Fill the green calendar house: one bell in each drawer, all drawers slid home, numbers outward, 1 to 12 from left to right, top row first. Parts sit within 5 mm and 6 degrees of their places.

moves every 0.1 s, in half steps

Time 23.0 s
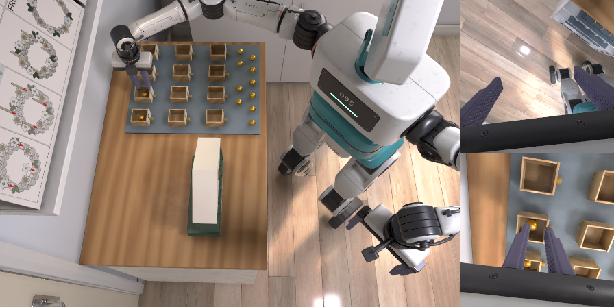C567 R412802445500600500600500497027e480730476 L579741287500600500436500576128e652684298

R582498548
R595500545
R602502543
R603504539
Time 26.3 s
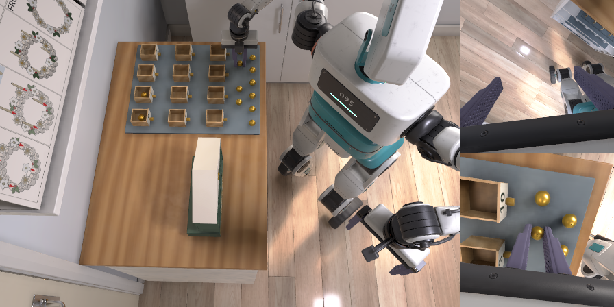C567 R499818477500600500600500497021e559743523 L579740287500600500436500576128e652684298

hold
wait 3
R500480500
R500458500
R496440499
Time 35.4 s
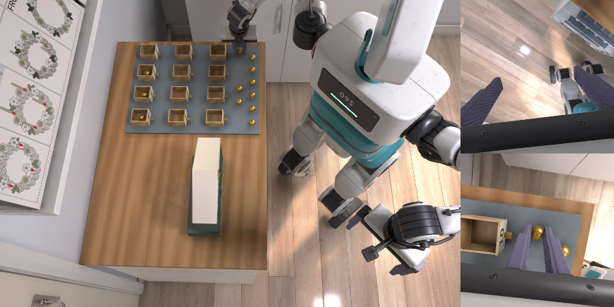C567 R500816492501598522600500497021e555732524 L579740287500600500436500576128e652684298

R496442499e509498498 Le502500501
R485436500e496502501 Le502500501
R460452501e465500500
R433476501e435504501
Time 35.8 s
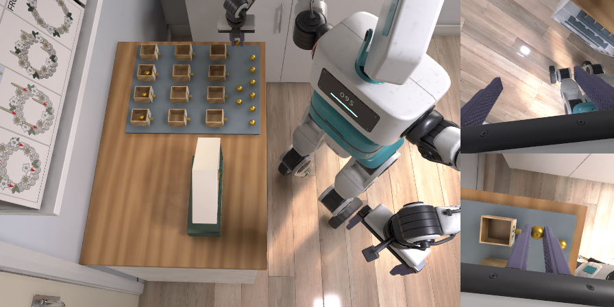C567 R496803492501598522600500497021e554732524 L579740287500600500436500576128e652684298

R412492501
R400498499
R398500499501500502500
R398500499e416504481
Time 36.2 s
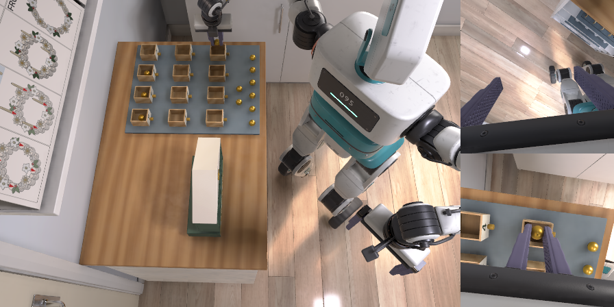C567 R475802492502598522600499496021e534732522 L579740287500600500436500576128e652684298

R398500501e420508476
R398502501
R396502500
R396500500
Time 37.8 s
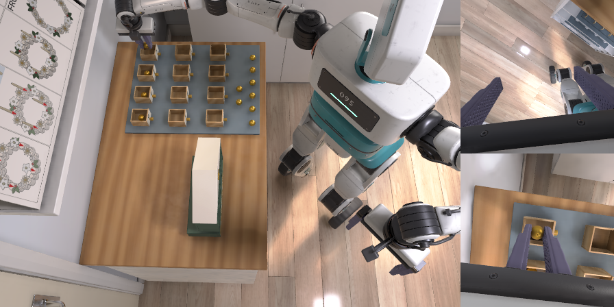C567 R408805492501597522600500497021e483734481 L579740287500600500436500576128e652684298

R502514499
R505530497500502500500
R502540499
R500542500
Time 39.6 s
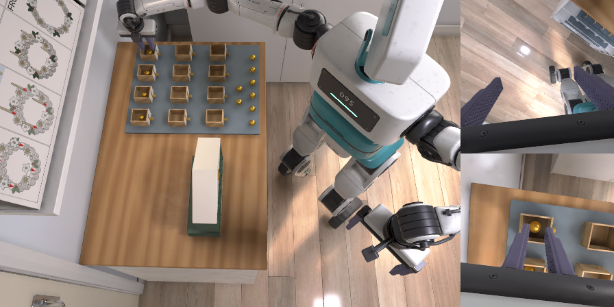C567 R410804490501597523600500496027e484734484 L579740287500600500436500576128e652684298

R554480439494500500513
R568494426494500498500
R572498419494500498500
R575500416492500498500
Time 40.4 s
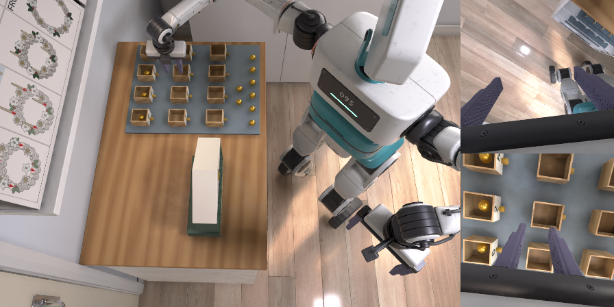C567 R440800457499599514600501496040e495733499 L579740287500600500436500576128e652684298

R575500416490500497500
R575500416492500498500
R575500416492500498500
R575500416492500498500
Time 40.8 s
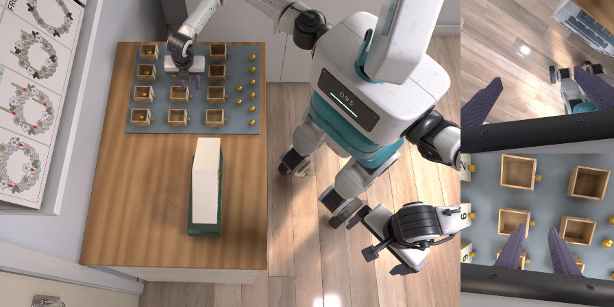C567 R457800439499600509600501497040e494733498 L579740287500600500436500576128e652684298

R575498416492500498500e480496475 Le498500499
R575498416492500498500e474494469
R575498418492500498500e472498462
R574500420494500498500e470500455
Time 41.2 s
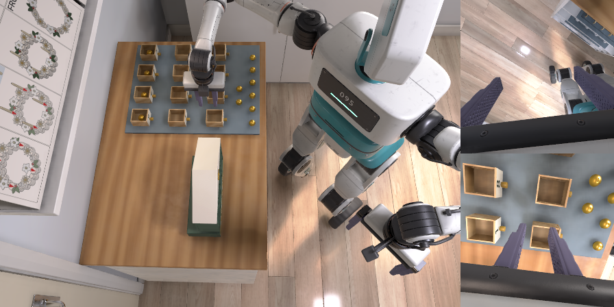C567 R473799420500600504600500496040e489732491 L579740287500600500436500576128e652684298

R569498425494500500500e469498451
R553498441494500498500e477498460
R535500460494500498500
R516500480
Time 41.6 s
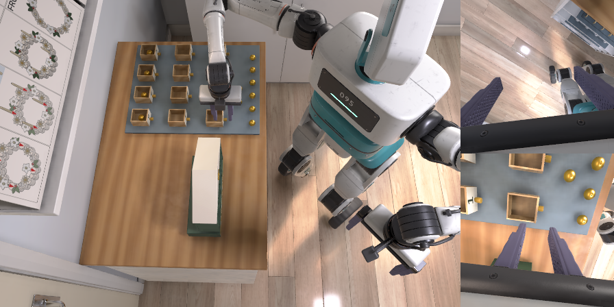C567 R485799407500600501600500496040e483732482 L579741287500600500436500576128e652684298

hold
hold
hold
B499500496
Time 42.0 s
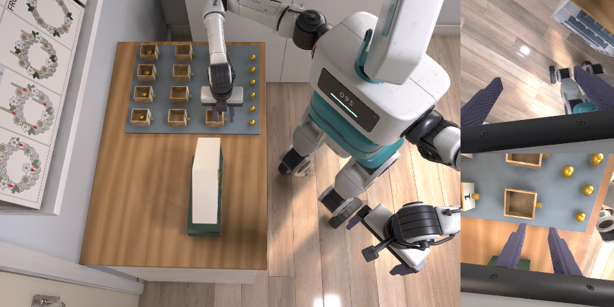C567 R486799407500600500600500496040e483732482 L579740287500600500436500576128e652684298

B499500486
B500500471
R499500502 L498500501 B501500457
B500500445
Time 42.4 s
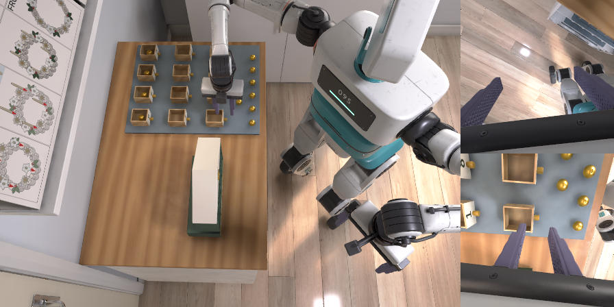C567 R486799416500600500599500488040e489732491 L569740289500600500442500581128e643684294

R499500502 L498500501 B500500437
R501500502 B500500431
B500500430
B500500432
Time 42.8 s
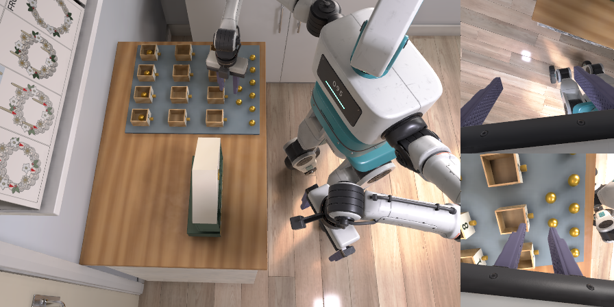C567 R490799440500600500595500468040e509732513 L545741299500600500460500592128e619683288

B500500437
B500500446
B500500458
B500500471
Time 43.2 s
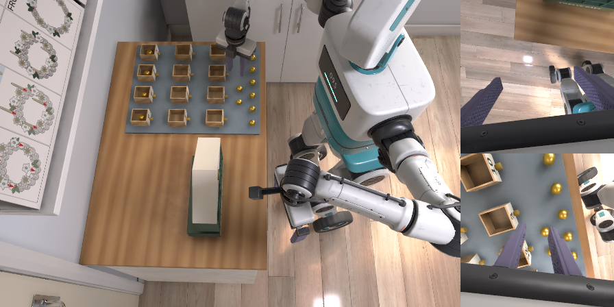C567 R496799456500600500589500454040e528732527 L529740309500600500475500597128e598683287

L501500498 B500500486
R499500498 L503500497 B494500497
B480500501
B464500500
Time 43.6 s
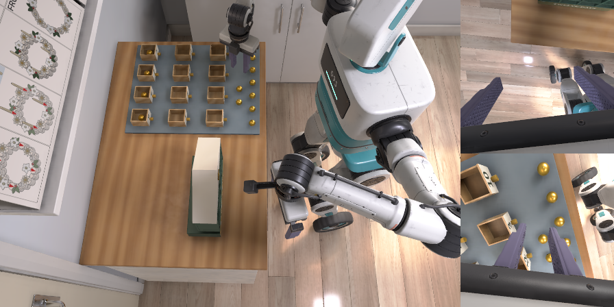C567 R499799460500600500587500450040e534732529 L526741311500600500478500598128e599684287

B454500500
B453500500
B461500500
B475500500
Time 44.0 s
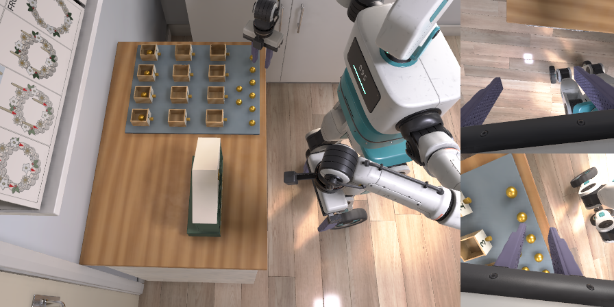C567 R519799465500600500587500451040e553732533 L547740316500600500478500598128e618684292

B491500501
B500500510
B503500524
B501500539
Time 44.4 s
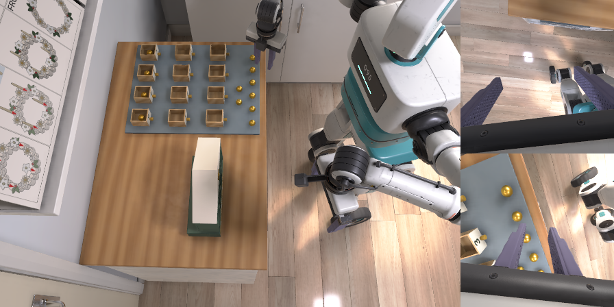C567 R521799462500600500589500453040e551732531 L553741314500600500475500597128e625684292

R501498498 B500500551
R501498498 L502500499 B499500560
B500500567
R501500498 B500500570
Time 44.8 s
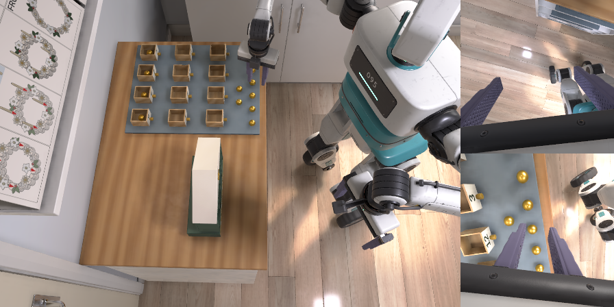C567 R514799442500600500595500470040e531732516 L572741303500600500458500591128e646684294

B500500570
L502500501 B499500566
B499500559
B500500549
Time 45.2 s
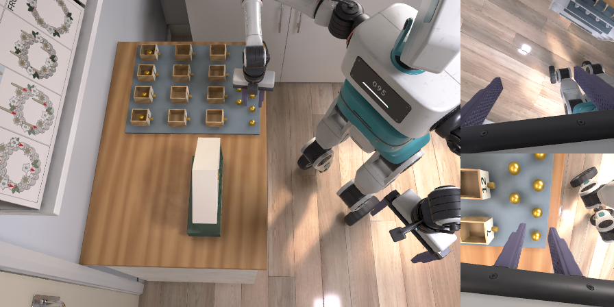C567 R511799419500600500599500490040e512732494 L596741294500600500441500580128e671684301

B500500536
L496500501 B500500522
R499500502 B500500509
R499500504 L498498501
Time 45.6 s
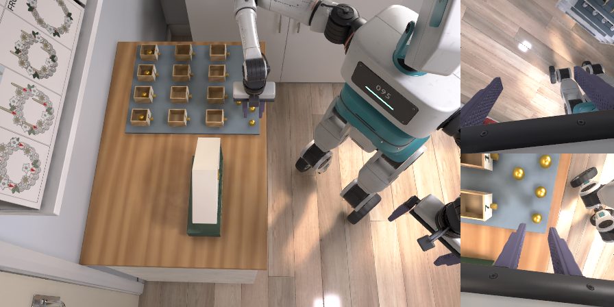C567 R511799410500600500600500498040e507732485 L605741293500600500435500576128e679684304

hold
hold
hold
R500514500
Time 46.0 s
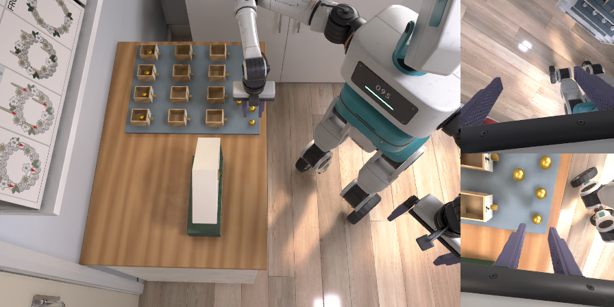C567 R510799411500600500600500498040e507732486 L605740293500600500435500576128e678684304

R499530502
R499548502
R499558502
R501556502
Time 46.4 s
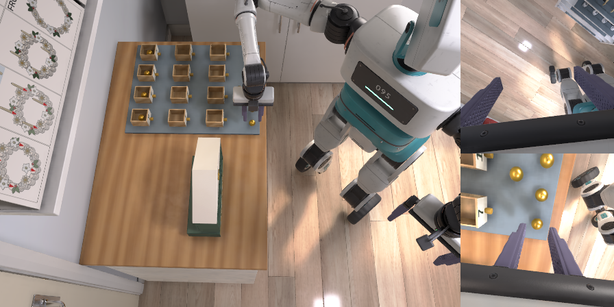C567 R510808411500600500600500497040e507735486 L605740293500600500435500576128e678684304

R499546502
R500536500
R500528500
R500516500
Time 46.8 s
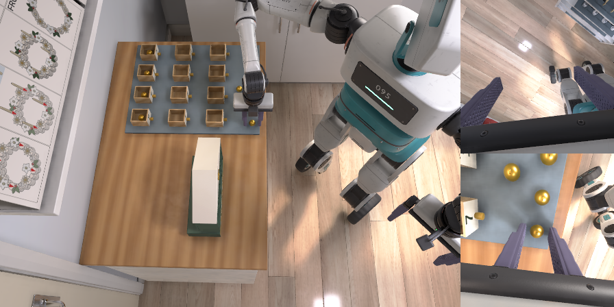C567 R510816411500600500600500498040e507738486 L605740293500600500435500576128e678684304

R500504500
hold
R500498500500500500460
hold
R500500500
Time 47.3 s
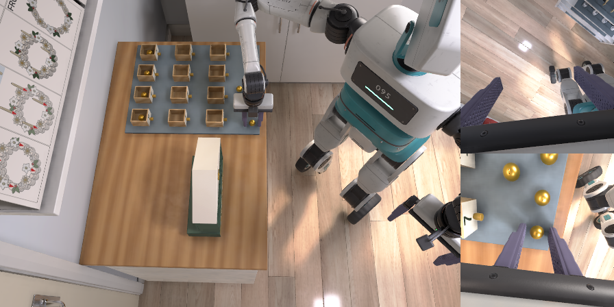C567 R510817411500600500600500498032e507738486 L605740293500600500435500576128e678684304

hold
hold
hold
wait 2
R500480500
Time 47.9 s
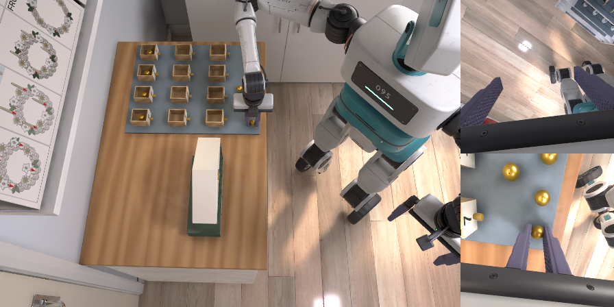C567 R510817412500600500600500498021e507738486 L605740293500600500435500576128e678684304

R498460499
R496442501
R487434500
R461450503
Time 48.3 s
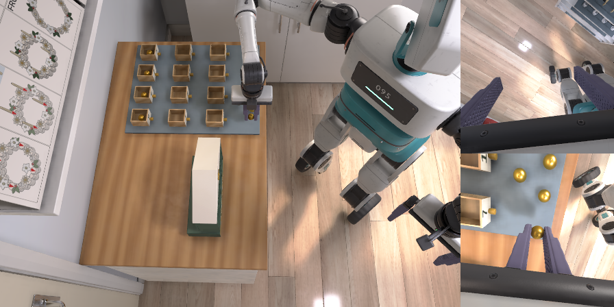C567 R508804411500600499600500498021e507735487 L605740293500600500435500576128e678684304

R434476505
R412492507
R402498506e494494492
R400502507e492492485
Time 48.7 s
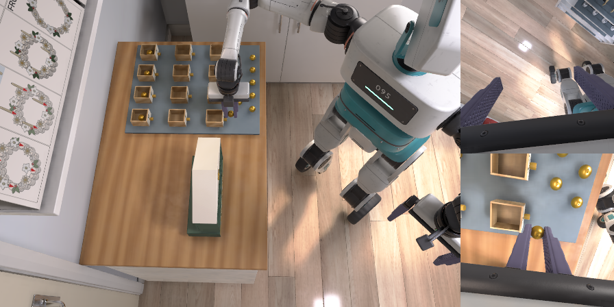C567 R491803413501600500600499498021e507734486 L605740293500600500435500576128e678684304

R398500507
R397502509
R398502507
R398502507
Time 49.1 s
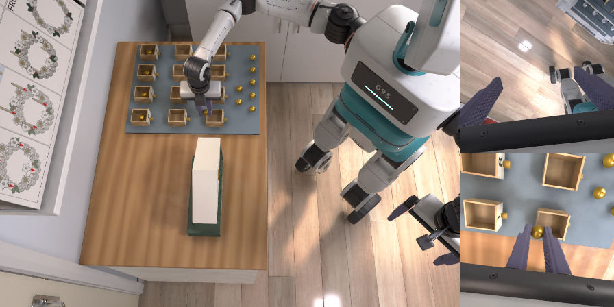C567 R466803415501600500600499498021e504733480 L605740293500600500435500576128e679684304

R398500507
R400502507
R408504508
R432510505
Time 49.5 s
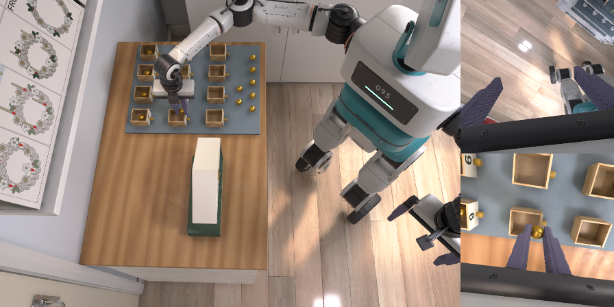C567 R446803416501600499600499497021e501734469 L605740293500600500435500576128e679684304

R456514501
R479510502
hold
R500500500
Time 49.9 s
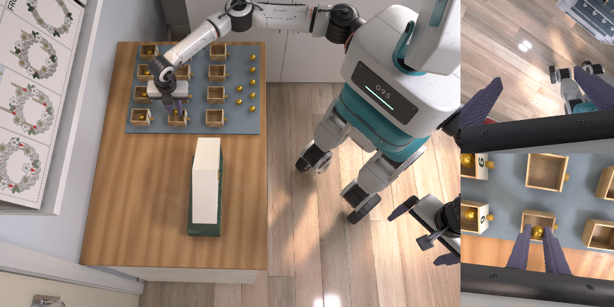C567 R442805417500600500600500498021e500735464 L605740293500600500435500576128e678684304

hold
R500502500
R500516500
R501530498
R501540498
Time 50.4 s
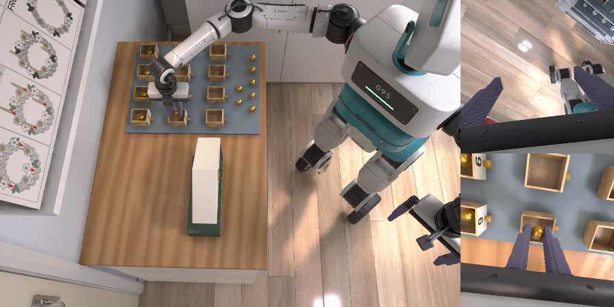C567 R442808417500600500600500498021e500736464 L605740293500600500435500576128e678684304

R500542500
R500536500
R500526500500500500510
R500514500500500500506
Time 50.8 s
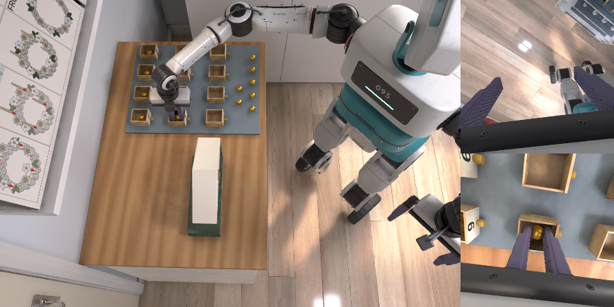C567 R442816416500600500600500498021e500739463 L605740293500600500435500576128e678684304

hold
hold
hold
hold
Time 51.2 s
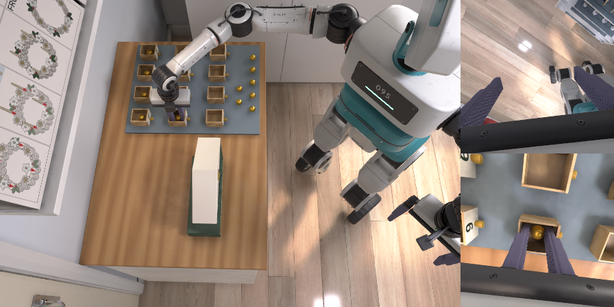C567 R442816416500600500600500498027e500739463 L605740293500600500435500576128e678684304

hold
hold
R500478500
R500456500
R504440501
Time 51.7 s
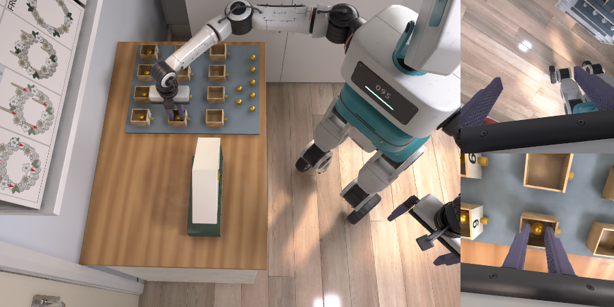C567 R442810417500600500600500498027e500738464 L605740293500600500435500576128e678684304

R515434505
R542454513
R568480523500500500513
R588496528
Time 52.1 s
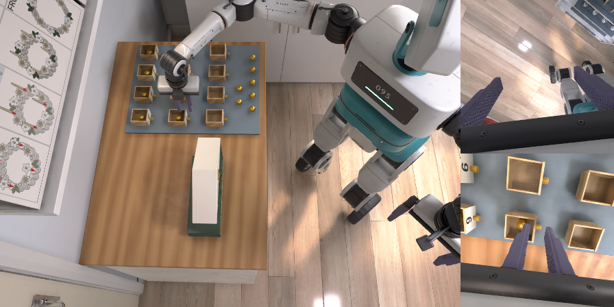C567 R453802420499600500600501498027e502734474 L605740293500600500435500576128e678684304

R598502529501502498500e528492580
R602504529
R602506529
R603506531
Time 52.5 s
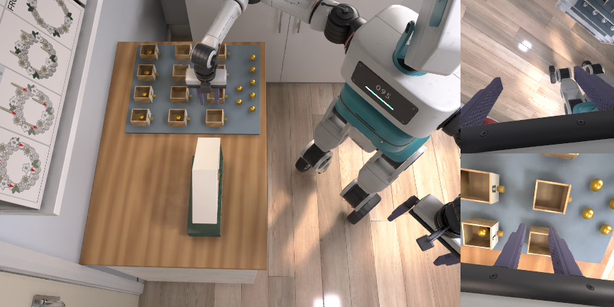C567 R475802427499600500600501497040e510733491 L605740293500600500435500576128e678684304

R603506531
R600510530
R593514526
R566520518
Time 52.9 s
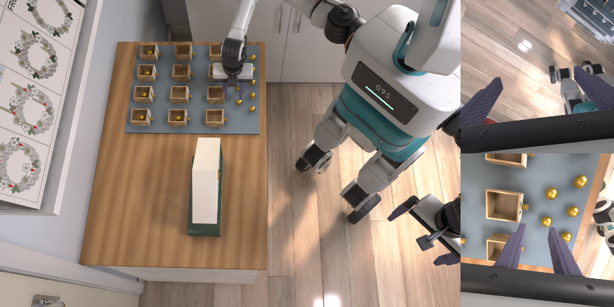C567 R493804432499600500600501497040e519733503 L605740293500600500435500576128e678684304

R536524511
R517516505
R506506502
hold
